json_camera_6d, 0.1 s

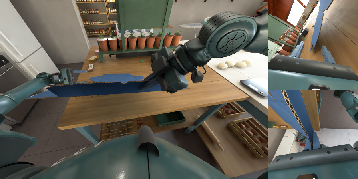R 30 -11 302, -62 42 66, 14 89 -43, 3. L -322 -83 597, 93 -11 36, -2 94 34, 60. Base. Head 6 46. Camera 471, 0 -70 -72
{"right": {"position": [0.030, -0.011, 0.302], "rotation": [0.772, 0.172, 0.611, 0.142, 0.891, -0.430], "gripper": 0.003}, "left": {"position": [-0.322, -0.083, 0.597], "rotation": [0.377, 0.323, -0.868, -0.021, 0.940, 0.341], "gripper": 0.060}, "base": [0.000, 0.000, 0.000], "head": [0.105, 0.801]}

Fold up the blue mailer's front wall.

{"right": {"position": [0.030, -0.010, 0.302], "rotation": [0.771, 0.174, 0.613, 0.142, 0.891, -0.431], "gripper": 0.000}, "left": {"position": [-0.313, -0.082, 0.600], "rotation": [0.378, 0.325, -0.867, -0.022, 0.939, 0.342], "gripper": 0.052}, "base": [0.000, 0.000, 0.000], "head": [0.105, 0.801]}
